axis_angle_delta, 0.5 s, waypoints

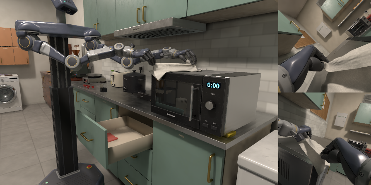R 562 406 1244, 38 58 -72, 83 13 55, 0, tips 13 43 125, 22 50 126, 4 51 127, -13 47 121, -27 49 109. L 712 598 1240, 70 9 -71, -72 10 -69, 0, tips 12 -44 124, 21 -49 125, 3 -52 127, -13 -47 122, -28 -49 109. Camera 1411 -347 1271, -78 59 -19, 60 80 0

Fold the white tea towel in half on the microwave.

right position: -0.6 0.4 -1.0; rotation: -0.71 -0.61 0.35 5.8; thumb: 0.5 2.2 -0.9; index: -0.2 -1.2 -0.5; middle: 0.1 -0.8 -0.4; ring: 0.0 0.1 0.1; little: 0.0 0.0 0.0
left position: -0.5 0.4 -0.7; rotation: 0.36 -0.33 -0.87 1.5; thumb: 0.6 -1.9 -0.8; index: -0.2 1.3 -0.5; middle: 0.1 0.9 -0.5; ring: 0.0 0.0 0.0; little: 0.0 -0.1 0.0
